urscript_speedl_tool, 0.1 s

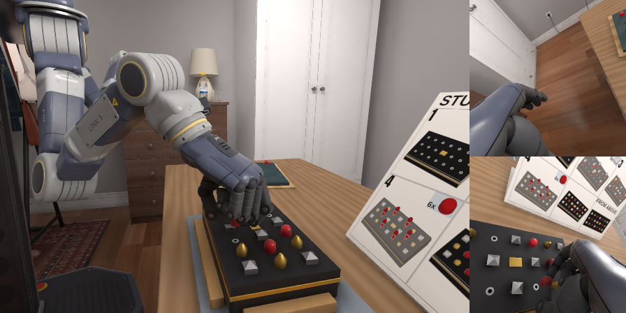R 2 176 341, 1 100 0, 95 0 -31, 3, tips 18 33 107, 18 59 108, 7 44 66, -10 42 59, -22 41 53. L -336 54 1105, 1 100 -1, -85 0 -52, 96, tips 15 12 123, 21 -106 124, 4 -106 125, -13 -107 122, -28 -104 102. Base. Camera 248, 0 21 98, 100 0 0

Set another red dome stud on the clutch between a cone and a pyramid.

speedl(in_tool([0.001, 0.000, 0.038, 0.00, 0.00, 0.00]), a=5) # right
rq_move(253) # right
set_thumb([0.000, 0.000, 0.000]) # right
set_index([0.000, 0.000, 0.000]) # right
set_middle([0.000, 0.000, 0.000]) # right
set_ring([0.000, 0.000, 0.000]) # right
set_little([0.000, 0.000, 0.000]) # right
speedl(in_tool([0.000, 0.000, 0.000, 0.00, 0.00, 0.00]), a=5) # left
rq_move(0) # left
set_thumb([0.000, 0.000, 0.000]) # left
set_index([0.000, 0.000, 0.000]) # left
set_middle([0.000, 0.000, 0.000]) # left
set_ring([0.000, 0.000, 0.000]) # left
set_little([0.000, 0.000, 0.000]) # left
set_base([0.000, 0.000, 0.00])
